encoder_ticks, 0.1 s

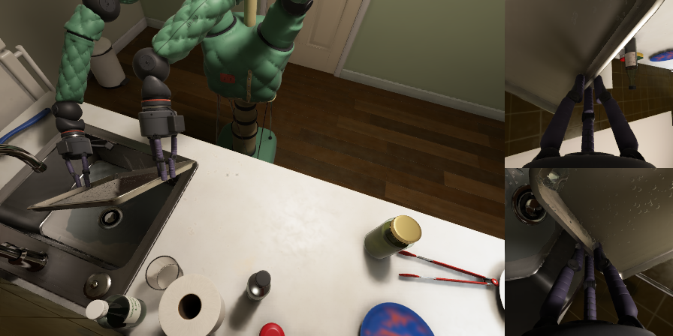R joints 30 60 18 49 75 38 -86, 784 -353 927, 76 44 -48, -11 81 57, 17. L joints -25 54 14 58 -76 48 116, 787 -26 1138, 70 26 -66, -59 74 -33, 17. Torso joints 325. Camera 1043 216 1667, -52 -7 -85, -22 97 5
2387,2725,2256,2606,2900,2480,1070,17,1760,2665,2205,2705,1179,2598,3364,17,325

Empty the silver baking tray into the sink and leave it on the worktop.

2388,2723,2261,2606,2913,2479,1050,0,1759,2665,2206,2704,1173,2601,3361,0,325
